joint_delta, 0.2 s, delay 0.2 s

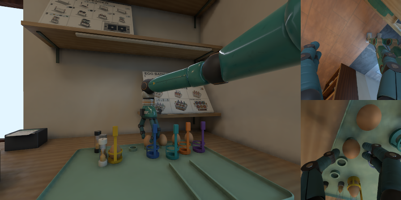R joints 86 73 -70 59 -84 84 8, 577 -474 57, 0 2 -100, -100 4 0, 48, tips 0 -33 146, 12 32 147, -12 32 147. L joints 125 136 -86 127 -68 105 -71, 246 470 242, 0 0 -100, 0 -100 0, 126, tips 0 75 145, 12 -74 147, -12 -74 147. Torso joints 439. Base. Head -46 0. Camera 167 -65 230, 70 -72 0, -72 -70 0

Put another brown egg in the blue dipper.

R497499500501500496500490t500508500i500492500m500491500 B500500500
